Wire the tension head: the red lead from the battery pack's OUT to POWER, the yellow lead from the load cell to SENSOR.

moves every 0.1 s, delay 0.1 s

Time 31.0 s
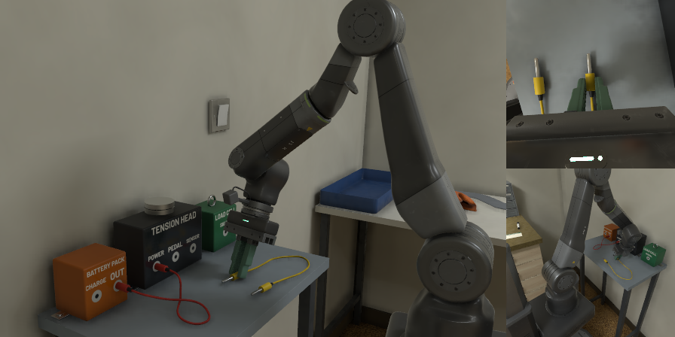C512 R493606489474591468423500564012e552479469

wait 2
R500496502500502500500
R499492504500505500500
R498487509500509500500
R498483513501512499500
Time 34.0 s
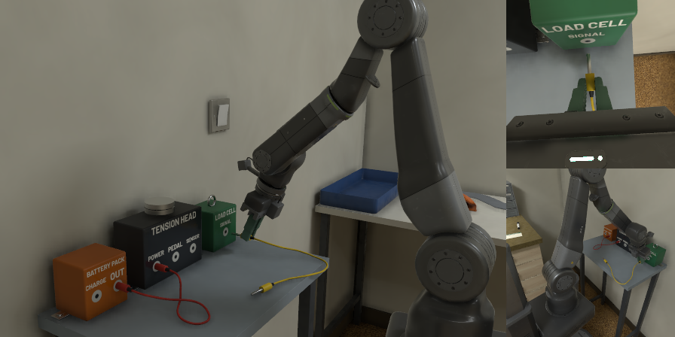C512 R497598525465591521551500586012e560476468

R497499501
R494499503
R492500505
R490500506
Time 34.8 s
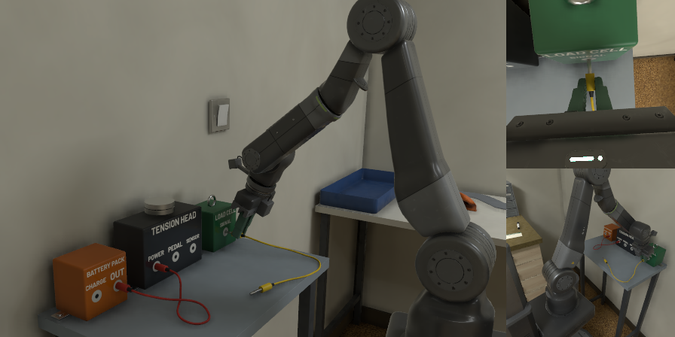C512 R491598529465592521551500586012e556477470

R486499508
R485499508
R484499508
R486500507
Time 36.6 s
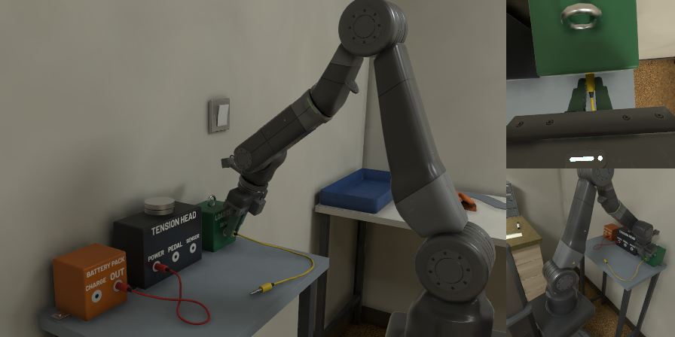C512 R487598532465591521551500586012e553479472

hold
R501499498
hold
hold
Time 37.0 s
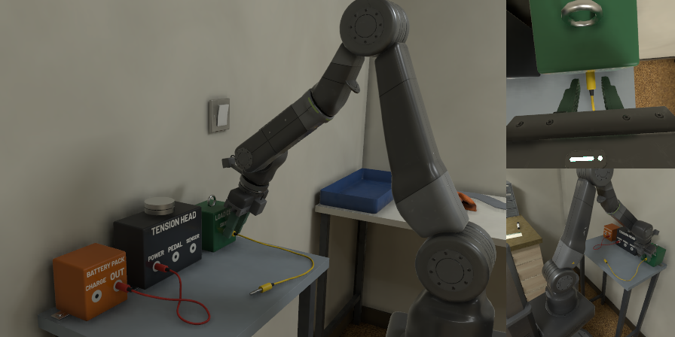C512 R487598531465591521551500586032e553479472

hold
R503495497500498500504
R506490494500495500500
R511485489500492500500
R514483483499488500500
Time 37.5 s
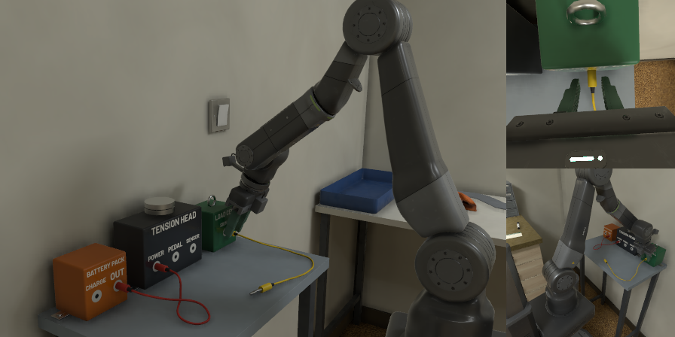C512 R488596530464591520548500588032e556478471

R514484477500484500500
R513488473500482500500
R512495471500481500500
R510500470499481500500
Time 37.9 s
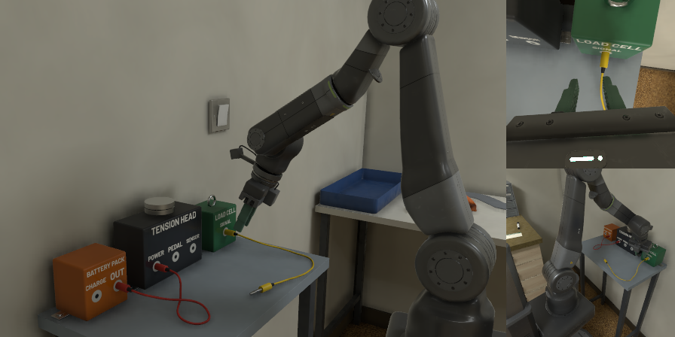C512 R494590521461591512528500596036e565474465

R509502469499480500500
R509502469500480500500
R509503469500481500500
R509502469500481500500
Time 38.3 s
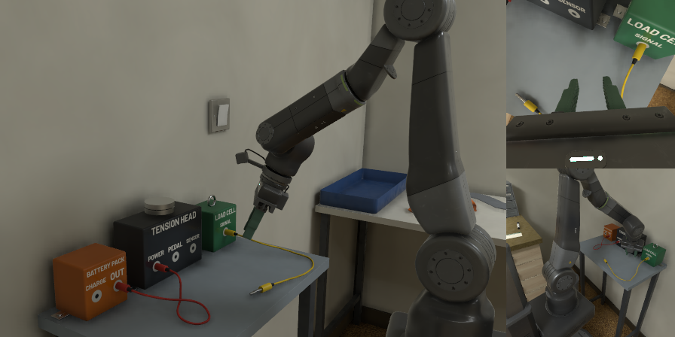C512 R498591508459591500499500600036e570472462

R510502470500480500500
R510502470500480500500
R510503470499481500500
R510503469499481500500
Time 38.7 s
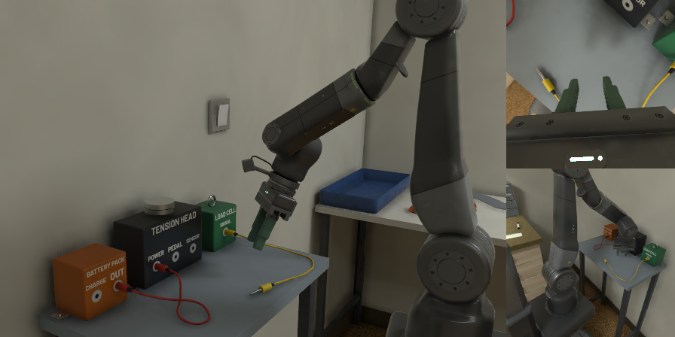C512 R503592494461591487467500594036e574471458

R510502470500480500500
R510502470500481500500
R509502473500483500500
R508502477500485500500
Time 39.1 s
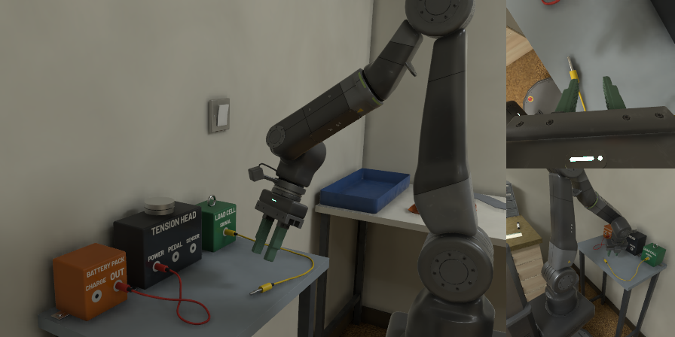C512 R506593482466591477444500583036e576471456

R506501484500489500500
R504500490499493500500
R502500495
hold
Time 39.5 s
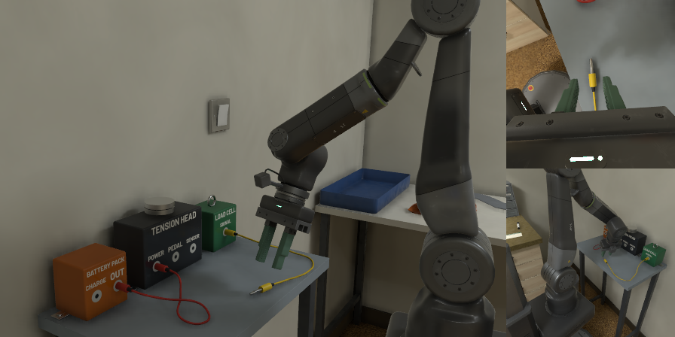C512 R509594475470591472431500572036e577470455

hold
hold
R499508501
R498518502501500499500
R498525503501501499500
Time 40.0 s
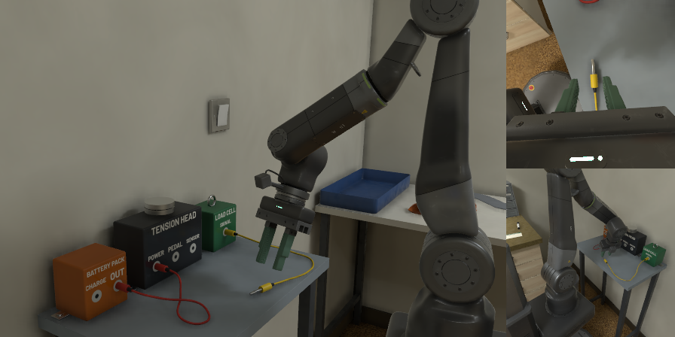C512 R509595474470591471430500572036e576471456

R499525502
R500519501
R500512501
R500506500
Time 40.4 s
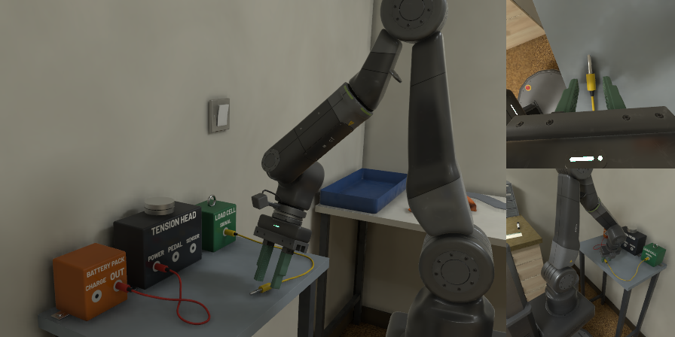C512 R508605475471592472431500572036e566473460

hold
hold
R501499500
R501499500500500500464
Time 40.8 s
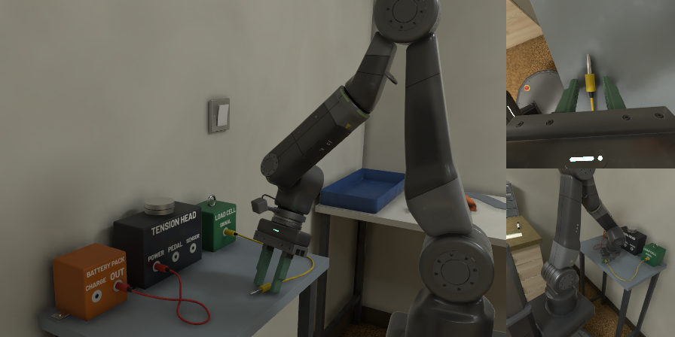C512 R508606475471592472431500572036e564473461

hold
hold
hold
hold
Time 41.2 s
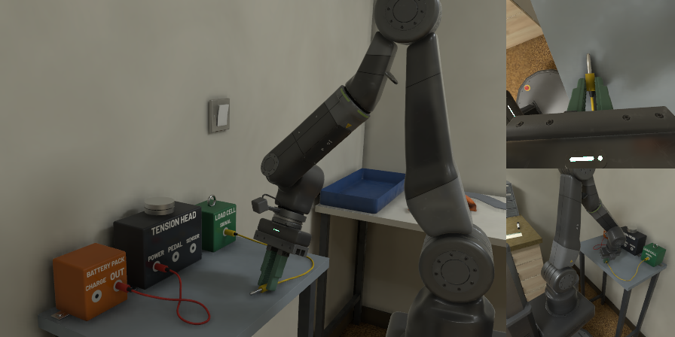C512 R508606475471592472431500572013e564473461

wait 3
R499497500500502500500
R498494501500505500500
R496489503500509500500
R494485505500512501500
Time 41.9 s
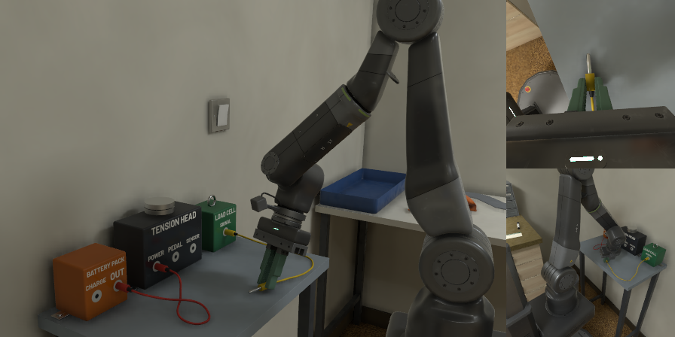C512 R508605476470592473433500575013e566473460

R491484507500516501500
R489485508500518500500
R487490509500519500500
R486494510500519500500
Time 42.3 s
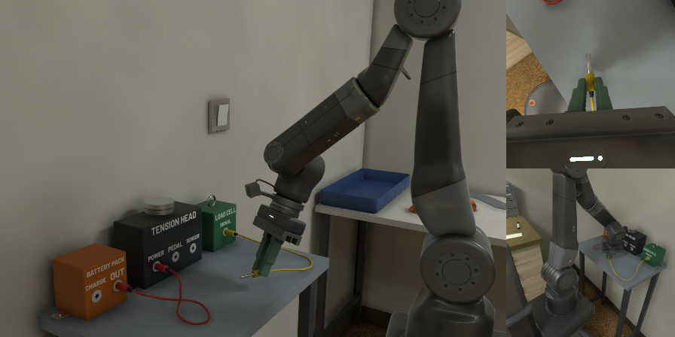C512 R504599479465591480452500588013e572471457

R486497511500519500500
R485498512500519500500
R485498512500519500500
R486498512500519500500
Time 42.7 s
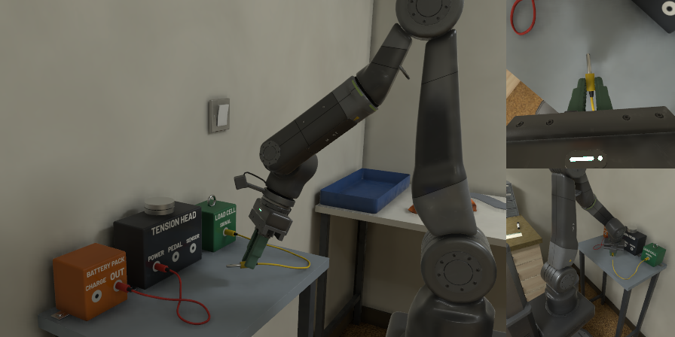C512 R498597483461591491478500598013e571472456

R486498512500520501500
R486499512500520501500
R486499512500519500500
R486500512500519500500
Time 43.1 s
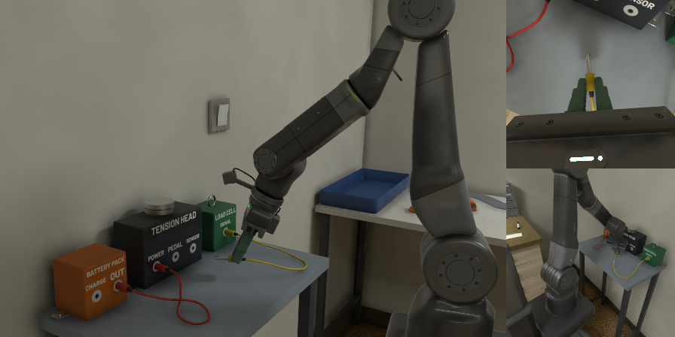C512 R491597489459591504511501599013e566473456

R485501513501520500500
R486502512501519500500
R487503511500517500500
R489503510500515501500
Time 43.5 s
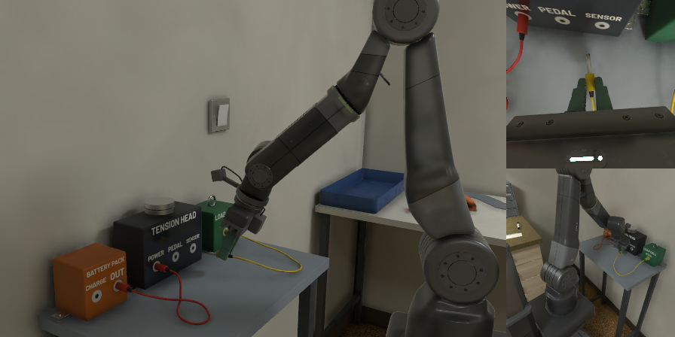C512 R485597494462591514535500594013e560474456

R493502507500511501500
R496500504500507500500
hold
R500500500500501500500
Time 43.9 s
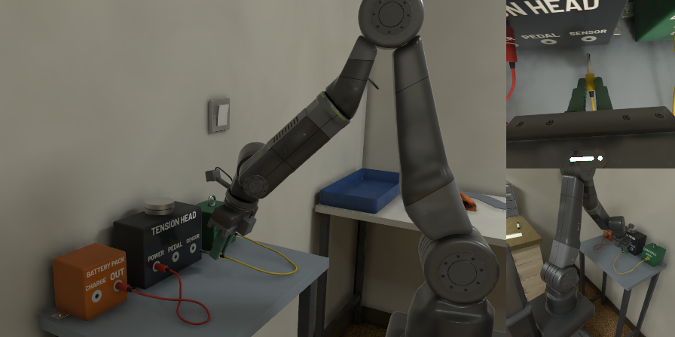C512 R481598497465591520550500587013e556476457

hold
hold
R498499502
R495499504
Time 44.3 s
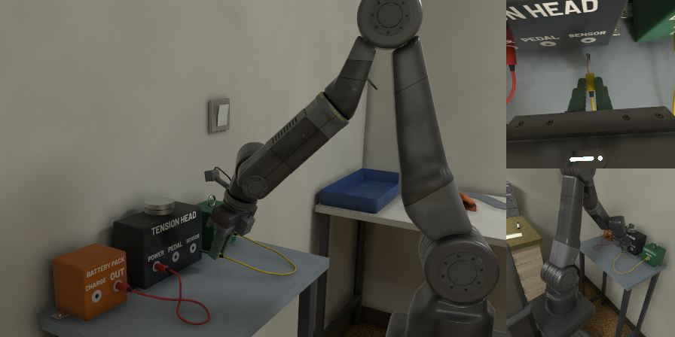C512 R481598497465591521551500586013e555476457

R492500506499500499500
R490499507
R490499507
R491499506
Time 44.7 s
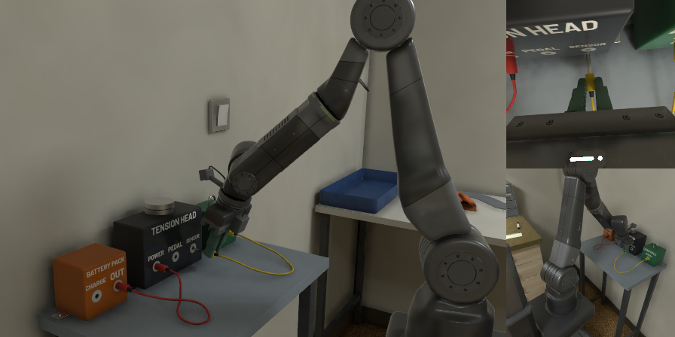C512 R477598500466592520551500586013e553477458

R489499506
R488500507
R487500508
R486500508
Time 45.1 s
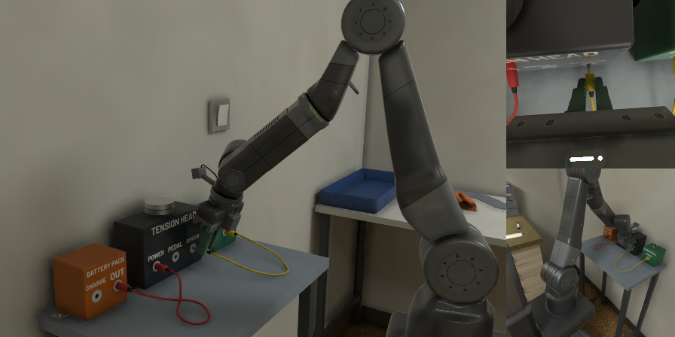C512 R473598502466592520551500586013e549478460

R486500508
R488500507
hold
hold
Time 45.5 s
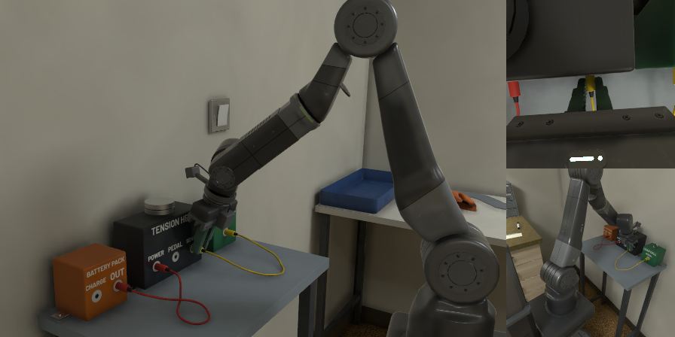C512 R470598504467593519551500586013e547480461

R494500503
R497500502
R500500500
R502500499
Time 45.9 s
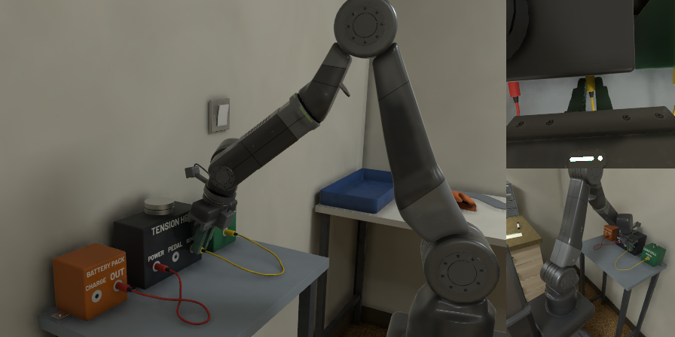C512 R470598504467593519551500586013e547479461

R503500498
hold
hold
R501499500
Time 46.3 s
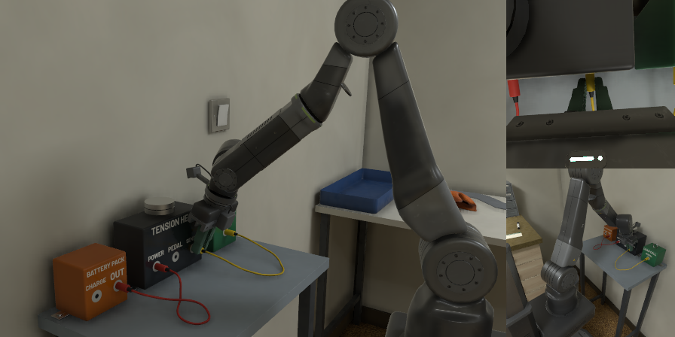C512 R470598504466592520551500586013e548479461

hold
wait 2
R501499499500500500519
hold
hold
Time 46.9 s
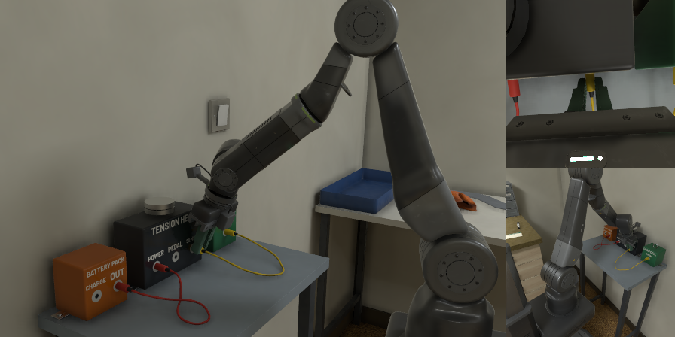C512 R470598504466592520551500586013e548479461

hold
hold
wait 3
R504497498
R507493496
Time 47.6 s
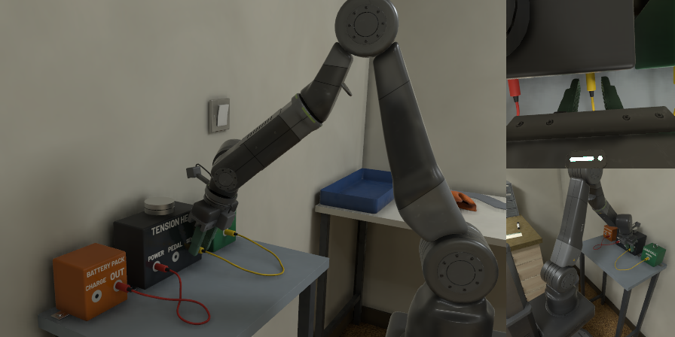C512 R471598504466592520551500586032e548479461

R511486494501500501500
R515481492
R519476489
R522472487500500501500
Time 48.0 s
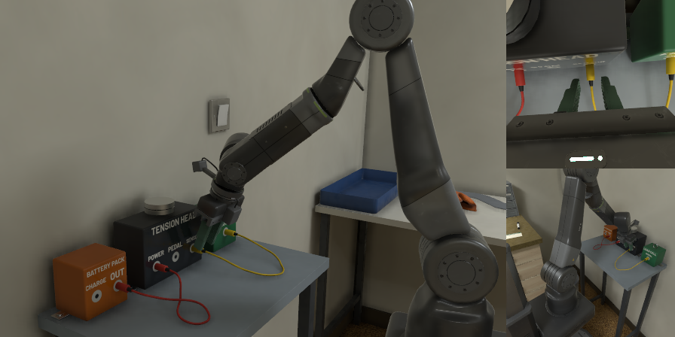C512 R475593501465592520551500586032e555476458

R525470486
R526471485
R524474485
R521477488
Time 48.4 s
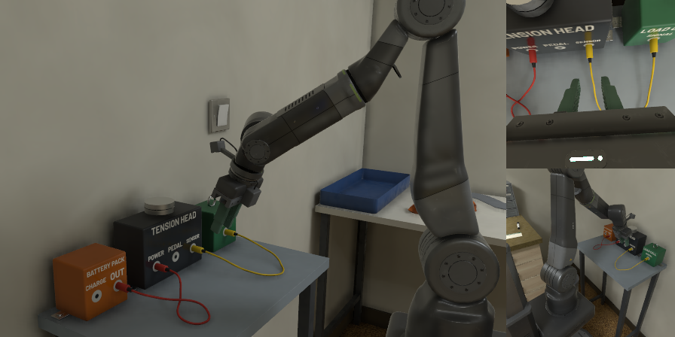C512 R485581495464591521551500586032e572471453

R515484492
R509490495
R504496497
hold
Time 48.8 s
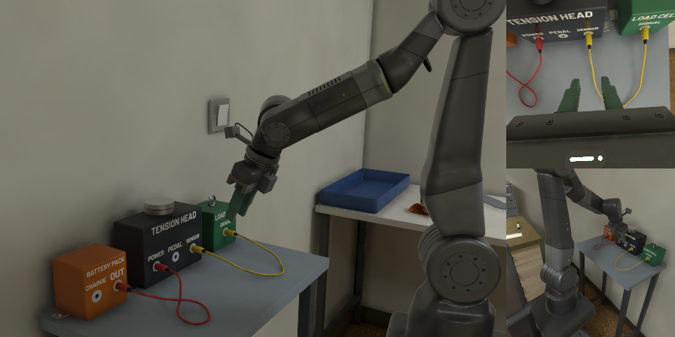C512 R492573491464591521551500586032e584470451

R500500500
hold
hold
hold
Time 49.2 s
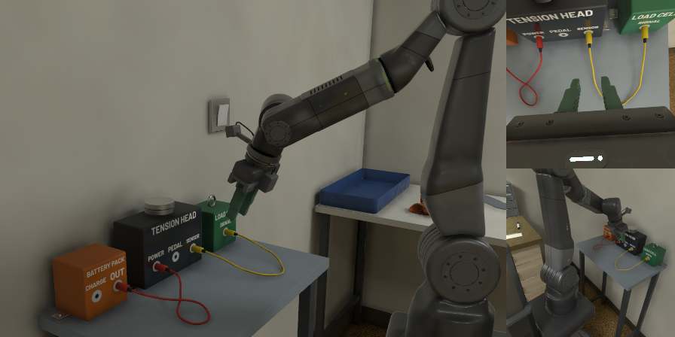C512 R492573491465591520551500586032e584470450

hold
hold
hold
hold
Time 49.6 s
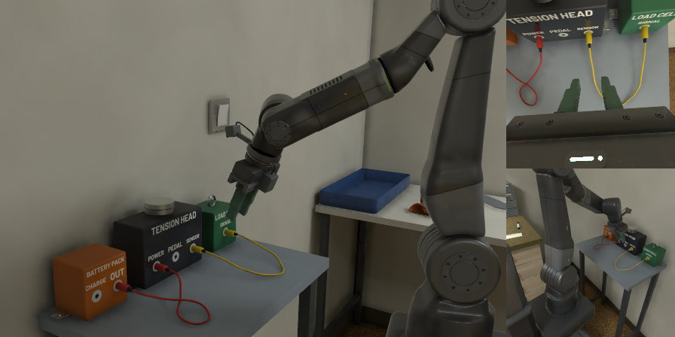C512 R492573491465591520551500586032e584470450

done
